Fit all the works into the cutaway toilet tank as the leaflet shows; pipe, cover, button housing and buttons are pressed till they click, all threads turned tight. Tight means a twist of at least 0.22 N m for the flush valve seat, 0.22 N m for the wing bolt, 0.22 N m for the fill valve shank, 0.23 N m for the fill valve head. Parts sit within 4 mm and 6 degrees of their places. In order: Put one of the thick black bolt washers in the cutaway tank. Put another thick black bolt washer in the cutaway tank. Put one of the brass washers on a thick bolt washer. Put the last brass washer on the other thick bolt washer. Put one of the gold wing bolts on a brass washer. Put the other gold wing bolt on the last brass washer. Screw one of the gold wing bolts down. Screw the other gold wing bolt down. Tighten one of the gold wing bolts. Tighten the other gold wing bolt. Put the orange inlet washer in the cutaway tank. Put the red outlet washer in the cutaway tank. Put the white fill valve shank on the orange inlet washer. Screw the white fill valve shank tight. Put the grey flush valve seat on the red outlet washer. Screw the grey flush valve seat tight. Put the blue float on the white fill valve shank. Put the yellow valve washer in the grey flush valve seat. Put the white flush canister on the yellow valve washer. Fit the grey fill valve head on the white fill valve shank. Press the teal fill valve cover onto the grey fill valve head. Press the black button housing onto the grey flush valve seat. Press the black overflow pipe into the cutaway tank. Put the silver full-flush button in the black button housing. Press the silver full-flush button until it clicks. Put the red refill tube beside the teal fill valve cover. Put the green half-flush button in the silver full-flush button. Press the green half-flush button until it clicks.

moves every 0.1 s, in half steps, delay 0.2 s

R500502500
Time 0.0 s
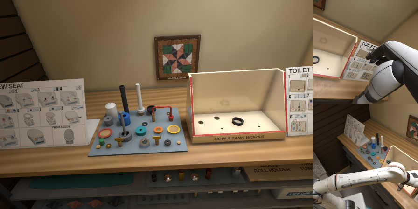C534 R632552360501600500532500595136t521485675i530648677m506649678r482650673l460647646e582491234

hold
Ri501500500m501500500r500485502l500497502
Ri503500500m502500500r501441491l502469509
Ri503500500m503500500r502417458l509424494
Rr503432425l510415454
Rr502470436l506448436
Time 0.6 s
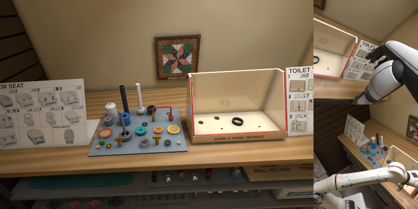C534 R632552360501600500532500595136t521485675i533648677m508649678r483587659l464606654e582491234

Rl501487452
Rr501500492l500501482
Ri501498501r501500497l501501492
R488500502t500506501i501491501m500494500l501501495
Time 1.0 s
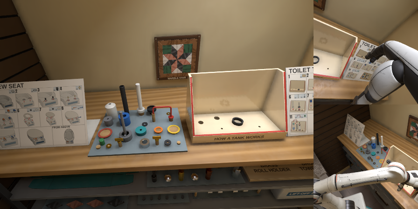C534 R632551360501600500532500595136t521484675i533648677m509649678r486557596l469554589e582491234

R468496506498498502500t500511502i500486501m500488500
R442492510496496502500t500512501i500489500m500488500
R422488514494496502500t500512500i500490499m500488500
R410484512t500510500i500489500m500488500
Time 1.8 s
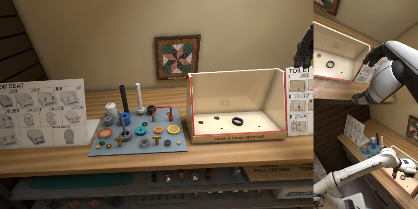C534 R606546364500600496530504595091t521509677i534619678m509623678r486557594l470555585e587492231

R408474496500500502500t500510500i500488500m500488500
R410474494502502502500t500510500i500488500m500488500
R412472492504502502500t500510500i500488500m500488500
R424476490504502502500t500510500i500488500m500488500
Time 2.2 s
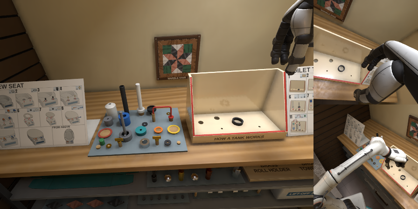C534 R585540363501600497530503595062t521522677i534604678m509607678r486557594l470555585e593492231

R444480490504500502500t500510500i500488500m500488500
R468490494502500502500t500511500i500494500m500489500
R488496496t500512500i500496500m500495500
R500502500500500502500t500507500m500499500
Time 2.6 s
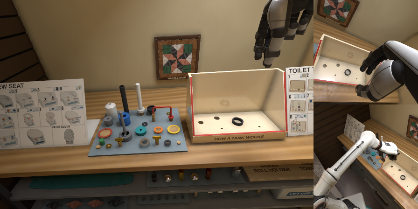C534 R572535362501600500531500595035t522534677i534589678m509591678r486557594l470555585e596492232

R502502500t501511497i499493498m500493498r500501498l500500498
Rt500502500i500499500m500498500r499500500l501500500
Rt500506499i500498499m500498499 B501503505
Rt501516496i499494498m500494497r500501497l500501498 B505511518
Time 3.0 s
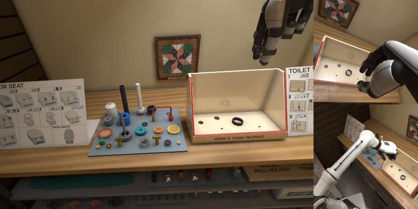C534 R572535362500600500532500595018t522546676i533585677m509586677r486557593l470555584e596492232

Rt499500500i500501500m501500500r500501500l500500501 B509522534
Ri501504502m500503502r500500501l500500501 B513533549
Ri501506502 B515540560
B516543566
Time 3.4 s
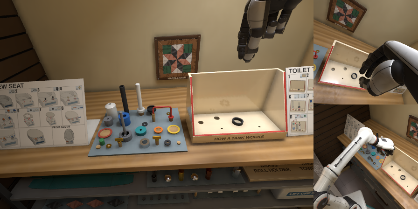C534 R554535366499600500522500597015t521549675i533586678m509586677r486557593l470556584e589492238

B516543567
B515539561
B512533551
B509524537
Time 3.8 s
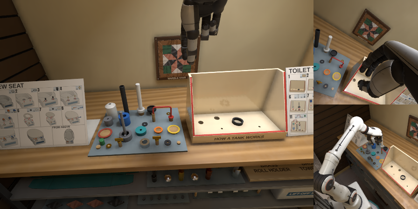C534 R513536369500600500503500600021t521545676i534588678m509588678r486557594l469556585e573492251

B505513521
hold
hold
hold
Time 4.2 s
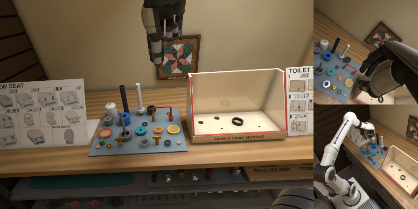C534 R498536368501600500496500600021t521545676i534588678m509588678r486557594l469556585e567492255

hold
hold
R500504500
R500514500e500512500
R500530500e500528500
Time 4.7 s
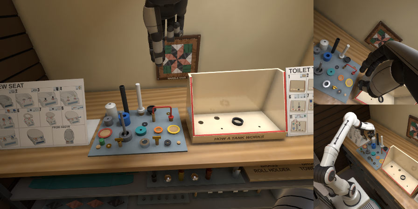C534 R499536368500600500496500600021t521545676i534588678m509588678r486557594l469556585e567492255

R503542499e500540500
R503552499e501544498
R502554501e501544498
R500550500e500542500
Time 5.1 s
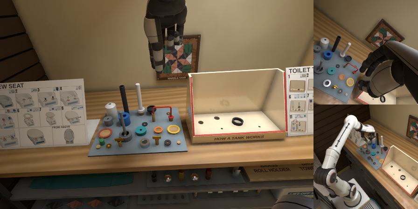C534 R499544368500600500496500600021t521545676i534588678m509588678r486557594l469556585e567499254

R500544500e500542500
R500542500e500542500
R500540500e500542500
R500542500e500542500
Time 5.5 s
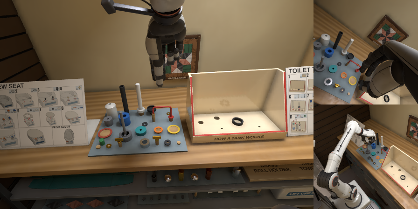C534 R499554368500600500496500600021t521545676i534588678m509588678r486557594l469556585e567508254

R502544501e500542500
R503544499e500542500
R501542498e500542500
R500538500e499542502
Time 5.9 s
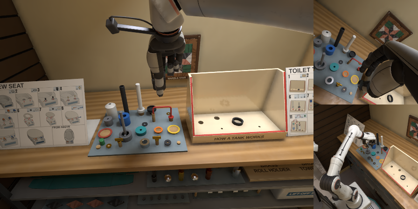C534 R499563368500600500496500600021t521545676i534588678m509588678r486557594l469556585e567518254

R500526500e497538503
R502512501
hold
hold
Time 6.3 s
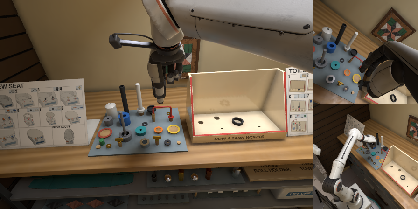C534 R499568368500600500496500600021t521545676i534588678m509588678r486557594l469556585e567525255

hold
hold
E498500
E481501
E453502
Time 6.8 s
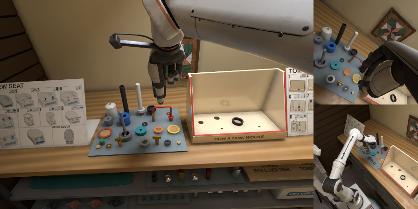C534 R499568368500600500496500600021t521545676i534588678m509588678r486557594l469556585e567525255

E424504
E411505
E420504
E448503
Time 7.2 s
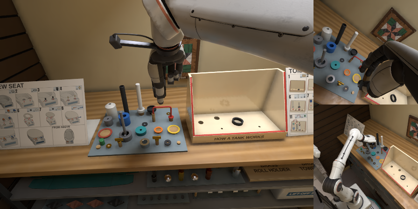C534 R499568368500600500496500600021t521545676i534588678m509588678r486557594l469556585e567525255

hold
hold
hold
hold
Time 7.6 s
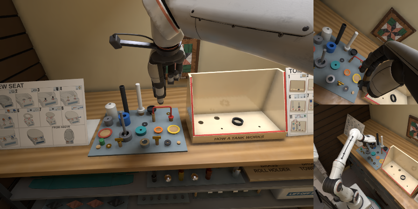C534 R499568368500600500496500600021t521545676i534588678m509588678r486557594l469556585e567525255

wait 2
R474512498500506502500t500496501i500503500m500504500
R446522498502514504500t500495501i500505500m500505500
R423536496504524506500
R411544495505530508500i500502500
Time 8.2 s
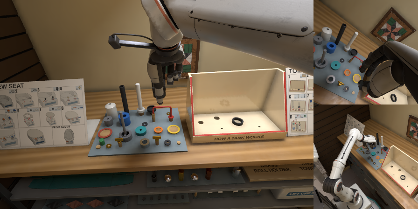C534 R495570368499600500499500600025t521543677i534589678m509590678r486557594l469556585e566524258

R409550495503534508500
R413550495505534510500
R419548497505536510500
R423546496505536512500
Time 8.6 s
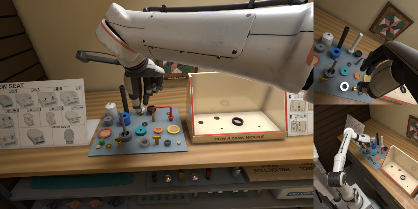C534 R476578367494600505522497597030t521541677i534593678m509593678r486557594l469556585e557522269

R426550498505534512500
R428550500505534510500
R428552504505536510500
R428556506505536510500
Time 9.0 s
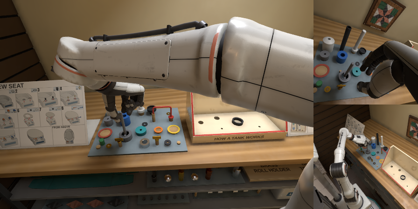C534 R459588367489599512548495588030t521541677i534593678m509593678r486557594l469556585e542523278

R432562508503534510500
R433568512503534512500
R438576521505534512500
R446582527505530510500
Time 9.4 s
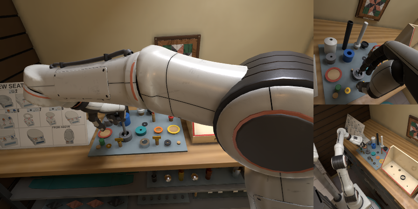C534 R443601369486597518570497571030t521541677i534593678m509593678r486557594l469556585e522530286

R462574523503522508500
R475558516502516506500
R491530509
R500512502
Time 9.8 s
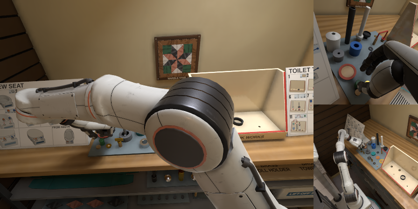C534 R432617374485596525584499555030t521541677i534593678m509593678r486557594l469556585e507539293

hold
hold
hold
hold
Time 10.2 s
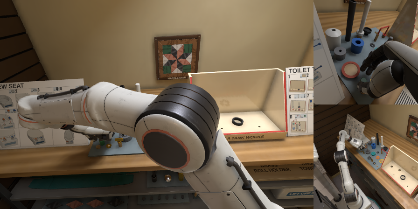C534 R431619375485595525585500553030t521541677i534593678m509593678r486557594l469556585e507540293

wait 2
R504502498
hold
R502500500
hold
R504510498500502500500
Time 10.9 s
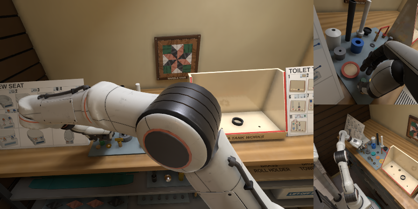C534 R431619375484595525584500553030t521541677i534593678m509593678r486557594l469556585e507539293

R507526491
R507534491
R504526496500500502500
R502516498
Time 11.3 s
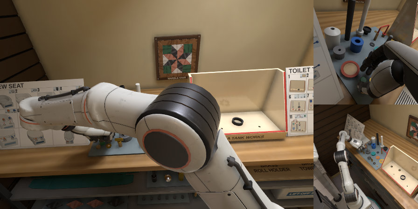C534 R432623374485596525585499553030t521541677i534593678m509593678r486557594l469556585e507539293

Rt500504500i500497500m500497500
R502510500t500506500i500494500m500494500
hold
Rt500507500i500494500m500494500
